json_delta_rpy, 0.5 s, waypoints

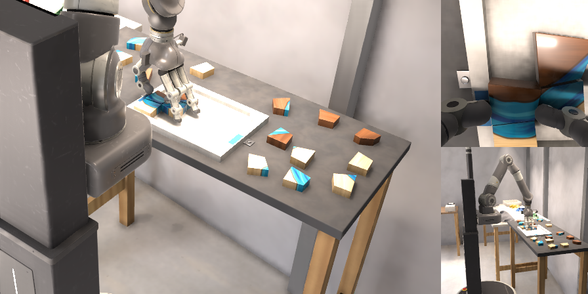R 457 128 34, -2 0 -100, -8 -100 0, 44, tips 0 -36 158, 30 105 172, 0 32 160, -30 94 176. Base. Camera -679 -729 926, 70 40 -59, 55 -83 9

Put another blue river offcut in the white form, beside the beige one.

{"arm": {"position": {"x": -0.6, "y": 0.5, "z": 3.1}, "grip": 0.30, "thumb": {"thumb_x": 0.0, "thumb_y": -1.0, "thumb_z": 0.0}, "index": {"index_x": 0.0, "index_y": 1.0, "index_z": -0.5}, "middle": {"middle_x": 0.0, "middle_y": 1.0, "middle_z": 0.1}, "ring": {"ring_x": 0.0, "ring_y": -0.2, "ring_z": 0.1}}}
